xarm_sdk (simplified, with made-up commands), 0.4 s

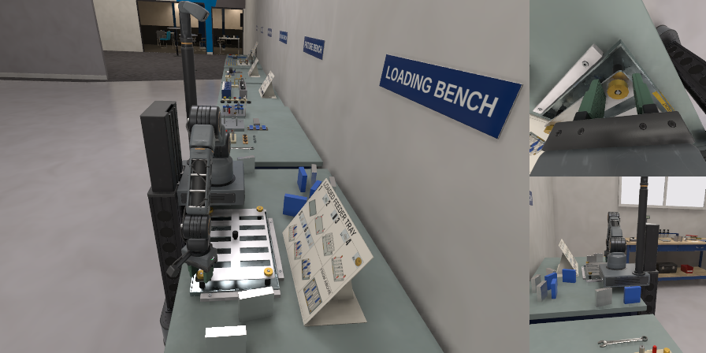R 33 -496 64, 0 0 -100, -87 49 0, 43. Base. Camera 147 -1170 779, 10 88 -47, 100 -8 4
arm.set_servo_cartesian([33.4, -495.7, 63.8, -180.0, 0.2, -119.5])
arm.set_gripper_position(390)
base.move(0.0, 0.0, 0.0)

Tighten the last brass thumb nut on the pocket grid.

arm.set_servo_cartesian([33.3, -495.7, 63.8, -180.0, 0.2, -108.3])
arm.set_gripper_position(43)
